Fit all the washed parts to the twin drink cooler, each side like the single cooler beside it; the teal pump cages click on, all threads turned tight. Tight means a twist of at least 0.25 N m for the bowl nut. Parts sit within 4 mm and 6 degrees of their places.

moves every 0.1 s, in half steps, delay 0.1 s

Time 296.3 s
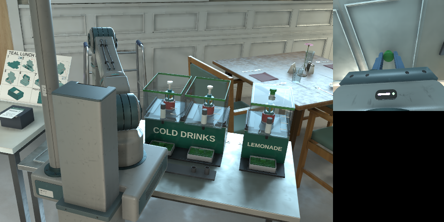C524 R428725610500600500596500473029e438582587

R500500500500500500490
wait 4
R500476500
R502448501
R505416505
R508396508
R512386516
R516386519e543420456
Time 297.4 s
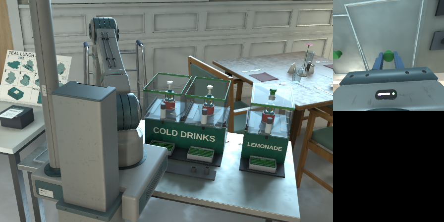C524 R429707612500600500596500473029e443565579

R521388522e545428456
R522390527e541434455
R521390529e537442454
R521390529
R523390529
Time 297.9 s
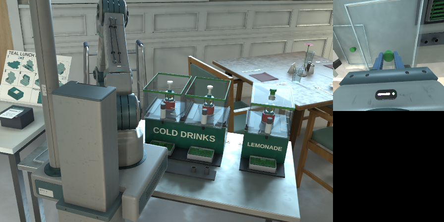C524 R434679618500600500596500473029e453549567

R525390530
R529392531
R534394528
R542398528
R553402527
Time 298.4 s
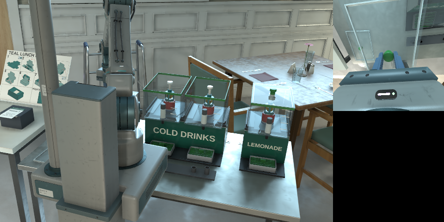C524 R441652625500600500596500473029e460539556

R567416526
R584430525
R600450521
R607464516501500498500
R612478514
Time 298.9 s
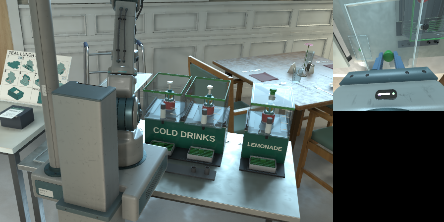C524 R461634631499600500596500473029e468536552

R612486514
R615494512
R615496510
R616498508
R616500508
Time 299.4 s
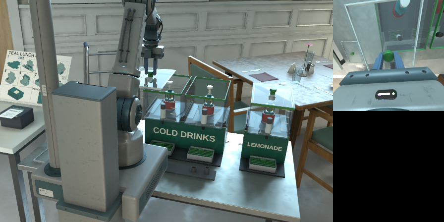C524 R490631634500600500596500473029e478539554

R615500510
R613500510
R614500508
R616502508
R616502508
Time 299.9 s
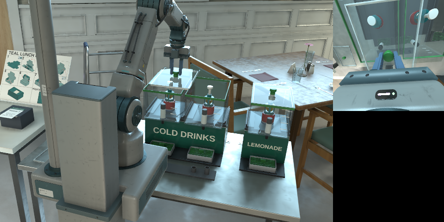C524 R519632636500600500596500473029e491546559

R614502508
R614504508
R610506507
R590508505
R561508504
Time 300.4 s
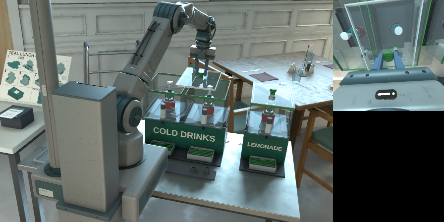C524 R548633638500600499596500473029e505558564

R531504502
hold
R500500500
hold
hold
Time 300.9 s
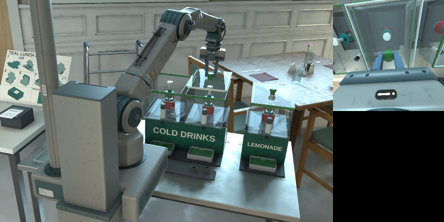C524 R554634639500600500596500473029e507561565

hold
hold
R500516508
R500534515499502502500
R502542515
R503536511
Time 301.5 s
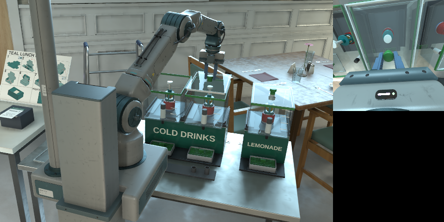C524 R554640641499600499596500472029e508565568

R501528504
R499524502
R500514500
hold
hold
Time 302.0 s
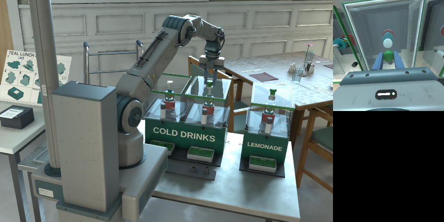C524 R554645642500600500596500472029e509567569

R500502500500500500513
hold
hold
hold
R498488499
R500466500
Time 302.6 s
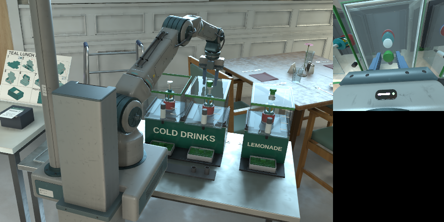C524 R554645642500600499596500472042e509567569

R490454497
R474462497
R445476496
R414486496
R390492493
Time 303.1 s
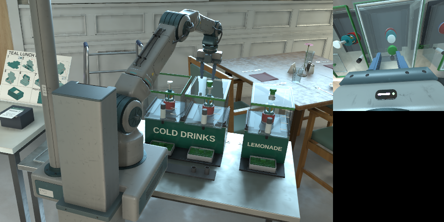C524 R547637641500600500596500472042e503558566

R380496493500502500500
R380500493
R382500493
R382500493499500502503
R382502493
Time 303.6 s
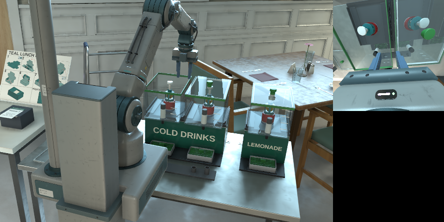C524 R517637640500600500596500471042e488547561

R382506493500502500500
R382508493
R382510491
R383518489
R385524490
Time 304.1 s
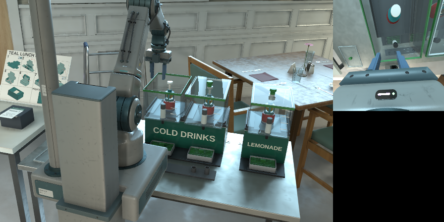C524 R487639638500600500595500470045e475542559

R387532490
R391540489500502500500
R392546487
R393550488
R395554488499502502500
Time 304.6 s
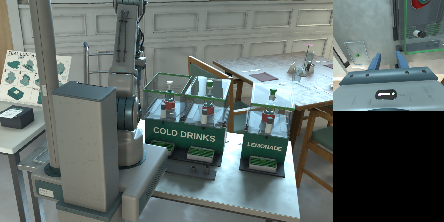C524 R459648635500600500595500469045e463543561

R399560489
R400564486
R402566486500500500500
R404568487
R406570487500502500500
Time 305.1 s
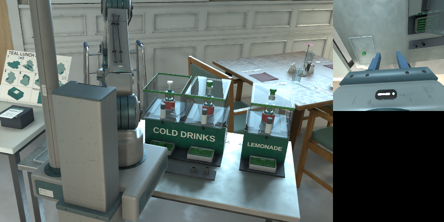C524 R433664632500600500595500468045e451550568

R409570486
R409572486e447546527
R409572486
R408574488
R407572485500502500500
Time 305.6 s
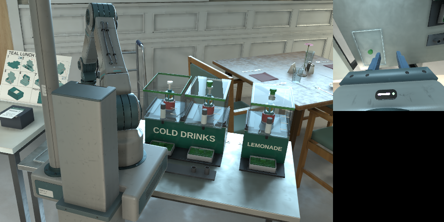C524 R410682628500600500595500467045e436562574

R409574486
R410574486
R416580488
R420584489
R439582490
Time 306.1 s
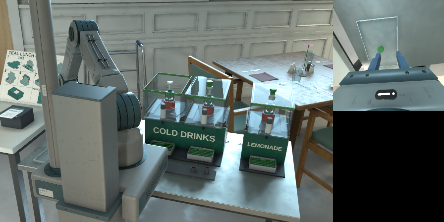C524 R387702625501600499594499467045e419580577

R462568494
R486546498
R496520499
hold
hold
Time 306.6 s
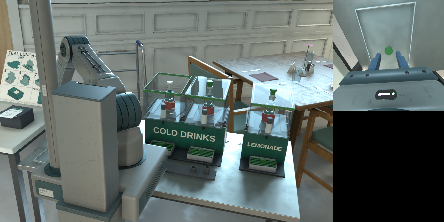C524 R380715624500600500594499467045e414589578

hold
hold
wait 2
R502514501
R502530501
R502538499
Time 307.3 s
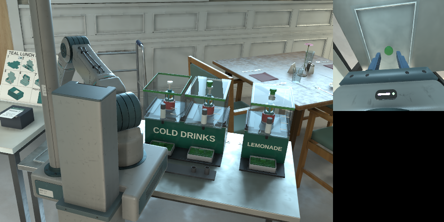C524 R380717624500600500594500467045e414591579

R502536501
R502532501
R502530501
R500518500
hold
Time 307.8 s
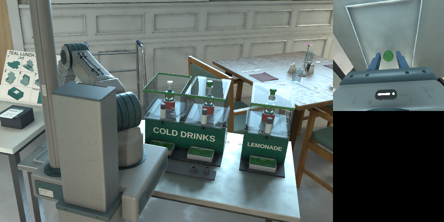C524 R380725624500600500594500467045e413597580

hold
R500500500500500500460
R500500500500500500460
R501500498500500500471
hold
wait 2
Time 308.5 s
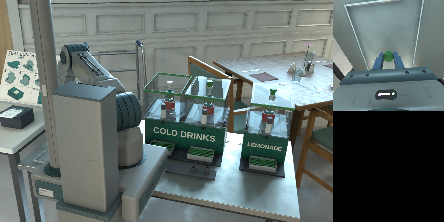C524 R380725624500600500594500467029e413597580

hold
R502476501
R504452501
R517420507
R534406511
R551400518
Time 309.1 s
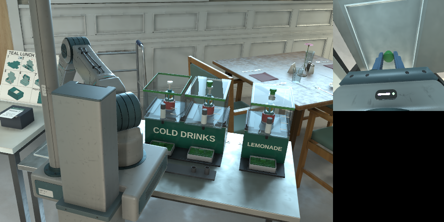C524 R383712625500600500594500467029e417585579

R563406519500498500500
R569412521
R573416522
R575416522
R575416522500498500500
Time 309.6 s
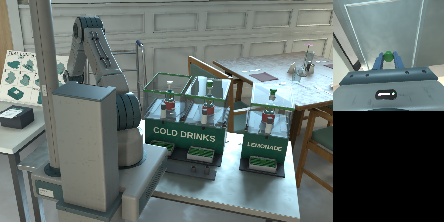C524 R401690630500600500595500467029e431567576

R575416522
R575418522
R574418524
R575418522
R575416522500498500500
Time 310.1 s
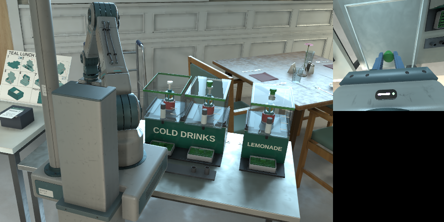C524 R420669636500600500595500468029e445555571

R575416522
R577418523
R577422523501498498500
R581424522
R585428523
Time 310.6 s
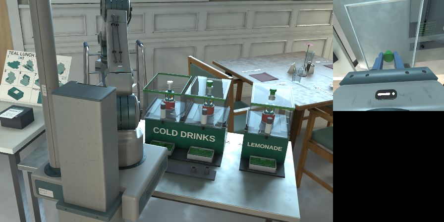C524 R439648642500600500595500470029e456547566

R591436522
R596446522500498500500
R601456519
R605466518
R609474519
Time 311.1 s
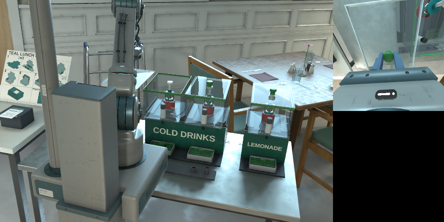C524 R464635647500600500596500471029e466545564

R611482517500498500500
R612490516
R612494514
R612498514
R606500514
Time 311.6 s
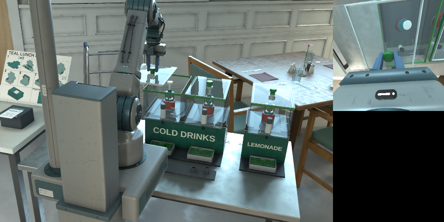C524 R492633651500600500596500472029e478549567

R586506511
R560508508
R530506504500498500500
hold
hold
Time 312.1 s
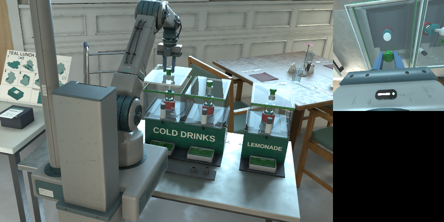C524 R506635653500600500596500473029e485554570

hold
hold
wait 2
R502516507
R505534514e510522515
R504544516e512524518
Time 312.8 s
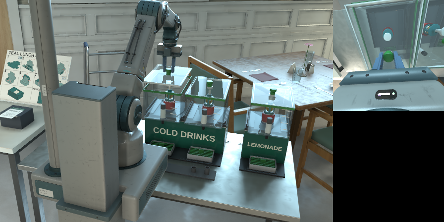C524 R506637653500600500596500473029e485556571

R503536511501500498500e507518514
R501528504
R498524499
R500514500
R501504498
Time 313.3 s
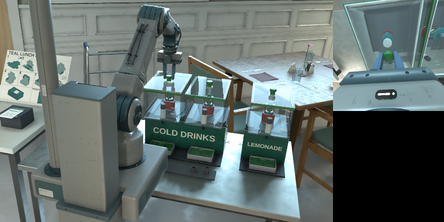C524 R506645655501600500596499473029e486559574

hold
hold
R500502500500500500513
hold
hold
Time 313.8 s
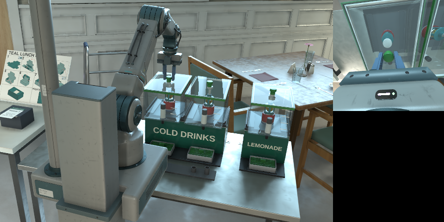C524 R506645655501600500596499473042e486559574

hold
R500488500
R500468500
R499454496
R496452484
R489456464500500500540
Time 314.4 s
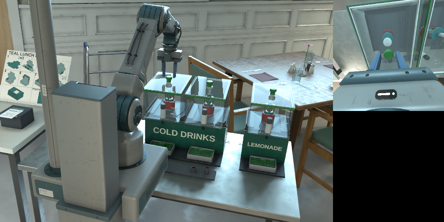C524 R506639655501600500596499473042e486556571

R482460437500500500540
R477464417500500500540
R474468410500500500512
R478476421
R485488442
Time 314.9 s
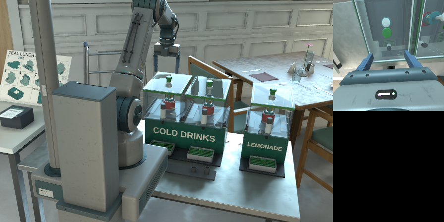C524 R501630637501600500596499473090e481540555

R490498466498500501500
hold
hold
hold
hold
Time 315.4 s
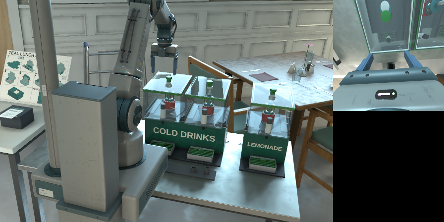C524 R499629631500600500596500473090e480538552

hold
hold
hold
hold
hold
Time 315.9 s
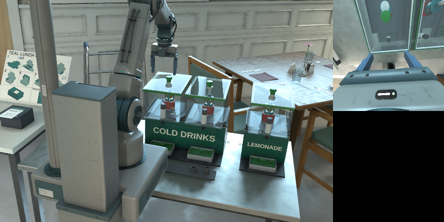C524 R499629631500600499596500473090e480538552

hold
hold
hold
hold
hold
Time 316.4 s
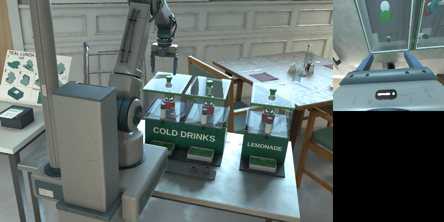C524 R499629631500600499596500473090e480538552

done
